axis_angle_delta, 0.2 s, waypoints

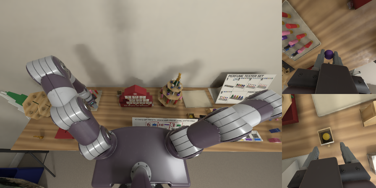R 256 -459 77, 40 -2 -92, -8 -100 -1, 72. L 355 380 150, -1 -1 -100, -71 -71 1, 30. Base. Head 0 57. Camera 11 -1 854, 54 0 -84, 0 -100 0

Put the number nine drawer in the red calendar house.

right position: -0.1 0.5 -1.1; rotation: -0.07 -0.26 0.96 4.8
left position: 0.1 0.0 0.0; rotation: 0.93 0.37 0.02 0.8; gripper: 0.0
base: 0.0 0.1 0.0
head: 0.4 0.0
